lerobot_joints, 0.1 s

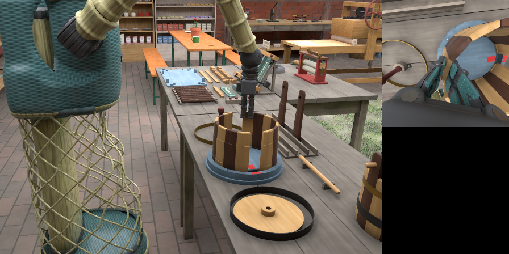R joints 133 16 11 108 -38 -32 47, 714 -242 182, 0 0 -100, -31 -95 0, 13. Torso joints 724. Base. Camera 329 -1619 666, 10 93 -36, 99 -11 1
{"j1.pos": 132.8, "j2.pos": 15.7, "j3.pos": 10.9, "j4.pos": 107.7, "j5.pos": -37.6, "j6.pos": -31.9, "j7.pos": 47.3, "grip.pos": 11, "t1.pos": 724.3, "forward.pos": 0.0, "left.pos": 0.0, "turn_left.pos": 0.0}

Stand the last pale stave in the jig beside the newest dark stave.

{"j1.pos": 132.8, "j2.pos": 15.7, "j3.pos": 10.9, "j4.pos": 107.7, "j5.pos": -37.6, "j6.pos": -31.9, "j7.pos": 47.3, "grip.pos": 27, "t1.pos": 724.2, "forward.pos": 0.0, "left.pos": 0.0, "turn_left.pos": 0.0}
